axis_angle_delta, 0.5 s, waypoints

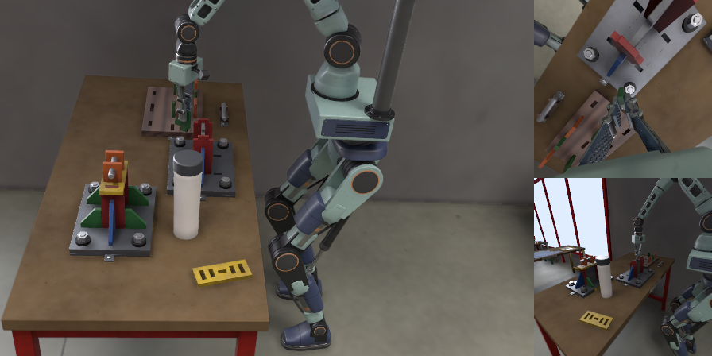R 486 -20 870, 0 0 -100, 54 84 0, 9. Base. Camera 456 1716 1839, -12 -82 -56, -99 8 10

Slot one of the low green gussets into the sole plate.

position: -0.1 6.8 -2.1; rotation: 0.01 -0.01 1.00 32.3; gripper: 0.0
base: 0.0 0.0 0.0
